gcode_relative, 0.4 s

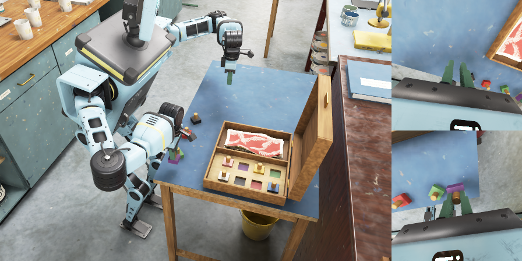R 348 -177 88, -1 0 -100, 14 -99 0, 17. L 415 277 177, 0 0 -100, 26 -97 0, 16. Base. Camera 774 -923 996, -30 68 -67, 91 41 0

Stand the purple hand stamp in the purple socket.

T1 G91 G1 X22.9 Y9.4 Z29.7 A0.0 B0.0 C0.0 S11.1
